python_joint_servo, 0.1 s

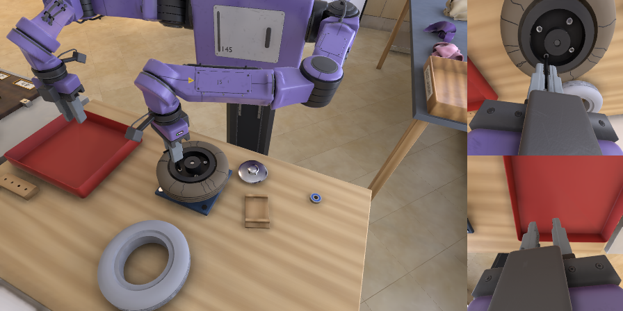R joints 115 86 69 112 -49 -115 63, 431 -420 171, 0 0 -100, 0 -100 0, 25. L joints 85 -4 97 70 -58 -117 -104, 479 -114 142, 0 0 -100, 59 80 0, 8. Torso joints 713. Base. Camera 898 123 637, -67 -13 -73, -22 98 2
right.servo_j([2.011, 1.508, 1.206, 1.947, -0.858, -1.999, 1.093])
right.gripper.move(0.025)
left.servo_j([1.481, -0.070, 1.689, 1.221, -1.013, -2.037, -1.816])
left.gripper.move(0.008)
torso.move(0.713)
base.move(0.000, 0.000, 0.000)

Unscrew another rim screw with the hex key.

left.servo_j([1.563, -0.052, 1.590, 1.228, -0.954, -1.932, -1.156])
left.gripper.move(0.000)
